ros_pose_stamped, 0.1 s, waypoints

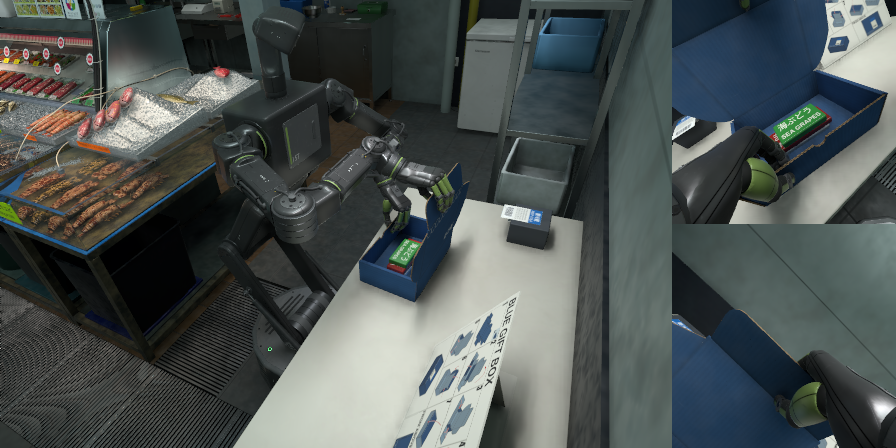R 535 -16 265, 48 0 -88, 86 17 47, 0, tips 16 41 122, 20 56 124, 4 55 124, -12 54 122, -28 56 109. L 351 75 61, -4 -24 -97, -99 15 1, 0, tips 15 -39 124, 21 -54 125, 4 -53 124, -13 -50 122, -28 -52 109. Base. Camera 813 -859 870, -47 65 -60, 84 54 -7
right_pose: {position: {x: 0.5351, y: -0.0164, z: 0.2650}, orientation: {x: 0.624, y: 0.741, z: 0.161, w: 0.188}}
right_gripper: {position: 0.0000}
right_thumb: {thumb_x: 0.0158, thumb_y: 0.0408, thumb_z: 0.1223}
right_index: {index_x: 0.0203, index_y: 0.0561, index_z: 0.1242}
right_middle: {middle_x: 0.0039, middle_y: 0.0546, middle_z: 0.1241}
right_ring: {ring_x: -0.0123, ring_y: 0.0539, ring_z: 0.1216}
right_little: {little_x: -0.0277, little_y: 0.0559, little_z: 0.1095}
left_pose: {position: {x: 0.3508, y: 0.0750, z: 0.0612}, orientation: {x: 0.647, y: -0.752, z: 0.078, w: 0.096}}
left_gripper: {position: 0.0000}
left_thumb: {thumb_x: 0.0154, thumb_y: -0.0388, thumb_z: 0.1239}
left_index: {index_x: 0.0212, index_y: -0.0538, index_z: 0.1251}
left_middle: {middle_x: 0.0039, middle_y: -0.0528, middle_z: 0.1241}
left_ring: {ring_x: -0.0126, ring_y: -0.0500, ring_z: 0.1218}
left_little: {little_x: -0.0276, little_y: -0.0522, little_z: 0.1094}
base: {forward: 0.0000, left: 0.0000, turn_left: 0.000}

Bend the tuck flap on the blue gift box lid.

right_pose: {position: {x: 0.5757, y: -0.0167, z: 0.2493}, orientation: {x: 0.593, y: 0.700, z: 0.257, w: 0.304}}
right_thumb: {thumb_x: 0.0165, thumb_y: 0.0480, thumb_z: 0.1199}
right_index: {index_x: 0.0205, index_y: 0.0512, index_z: 0.1224}
right_middle: {middle_x: 0.0039, middle_y: 0.0541, middle_z: 0.1241}
right_ring: {ring_x: -0.0123, ring_y: 0.0532, ring_z: 0.1216}
right_little: {little_x: -0.0276, little_y: 0.0551, little_z: 0.1094}
left_pose: {position: {x: 0.3521, y: 0.0752, z: 0.0611}, orientation: {x: 0.647, y: -0.752, z: 0.077, w: 0.096}}
left_thumb: {thumb_x: 0.0165, thumb_y: -0.0484, thumb_z: 0.1211}
left_index: {index_x: 0.0202, index_y: -0.0468, index_z: 0.1221}
left_middle: {middle_x: 0.0039, middle_y: -0.0518, middle_z: 0.1241}
left_ring: {ring_x: -0.0126, ring_y: -0.0494, ring_z: 0.1217}
left_little: {little_x: -0.0278, little_y: -0.0518, little_z: 0.1094}
base: {forward: 0.0001, left: 0.0008, turn_left: -0.001}
